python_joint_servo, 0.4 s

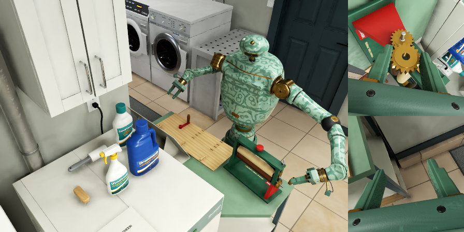R joints -51 19 50 126 -129 45 -29, 240 -530 875, 74 -16 -65, -21 -98 1, 62. L joints 13 78 -15 60 -63 91 -7, 437 556 958, 49 -69 -53, 65 -12 75, 40. Torso joints 329. Base. Camera 1535 775 2098, -56 -55 -61, -71 71 1
right.servo_j([-0.898, 0.333, 0.873, 2.207, -2.259, 0.793, -0.506])
right.gripper.move(0.062)
left.servo_j([0.219, 1.369, -0.256, 1.051, -1.097, 1.582, -0.116])
left.gripper.move(0.040)
torso.move(0.329)
base.move(0.000, 0.000, 0.000)

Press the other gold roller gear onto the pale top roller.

right.servo_j([-0.898, 0.332, 0.873, 2.207, -2.257, 0.792, -0.507])
left.servo_j([0.360, 1.356, -0.322, 1.150, -1.226, 1.461, 0.190])
left.gripper.move(0.030)
